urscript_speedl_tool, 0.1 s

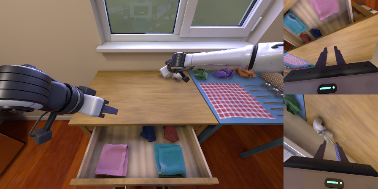R 170 358 572, 7 65 75, -85 43 -29, 38. L -125 327 236, 26 85 46, -94 11 33, 30. Base. Head 0 45. Camera 1289, 0 71 71, 100 0 0

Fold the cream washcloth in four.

speedl(in_tool([-0.022, 0.019, 0.070, 0.09, -0.11, -0.26]), a=5) # right
rq_move(186) # right
speedl(in_tool([-0.090, 0.060, 0.022, 0.19, -0.50, 0.29]), a=5) # left
rq_move(195) # left
set_base([0.000, 0.000, 0.00])
set_head([0.00, 0.00])
